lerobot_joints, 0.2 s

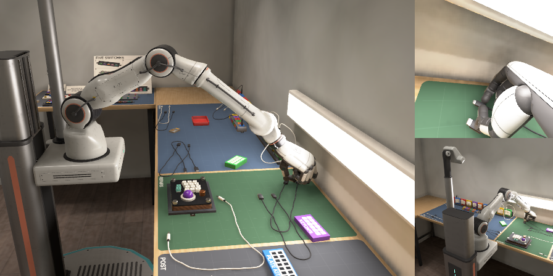R joints 13 53 73 -4 17 13, 858 -147 7, 10 17 -98, 89 -45 1, 0, tips 24 51 155, 26 78 157, 9 62 92, -14 58 82, -31 58 74. Torso joints 498. Base. Camera 350 -1356 659, 12 93 -35, 99 -13 1
{"j1.pos": 13.0, "j2.pos": 53.0, "j3.pos": 73.3, "j4.pos": -3.6, "j5.pos": 16.8, "j6.pos": 12.8, "grip.pos": 0, "thumb_x.pos": 24.0, "thumb_y.pos": 50.9, "thumb_z.pos": 154.9, "index_x.pos": 26.0, "index_y.pos": 78.4, "index_z.pos": 156.8, "middle_x.pos": 9.2, "middle_y.pos": 62.4, "middle_z.pos": 91.5, "ring_x.pos": -14.0, "ring_y.pos": 58.1, "ring_z.pos": 81.8, "little_x.pos": -30.6, "little_y.pos": 58.4, "little_z.pos": 73.8, "t1.pos": 498.3, "forward.pos": 0.0, "left.pos": 0.0, "turn_left.pos": 0.0}

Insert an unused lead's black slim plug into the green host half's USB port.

{"j1.pos": 13.0, "j2.pos": 51.7, "j3.pos": 73.4, "j4.pos": -4.0, "j5.pos": 18.3, "j6.pos": 12.5, "grip.pos": 0, "thumb_x.pos": 27.1, "thumb_y.pos": 68.9, "thumb_z.pos": 145.9, "index_x.pos": 29.1, "index_y.pos": 62.4, "index_z.pos": 147.8, "middle_x.pos": 9.2, "middle_y.pos": 63.9, "middle_z.pos": 89.5, "ring_x.pos": -14.7, "ring_y.pos": 59.2, "ring_z.pos": 80.8, "little_x.pos": -30.3, "little_y.pos": 58.9, "little_z.pos": 72.6, "t1.pos": 498.3, "forward.pos": 0.0, "left.pos": 0.2, "turn_left.pos": 0.0}
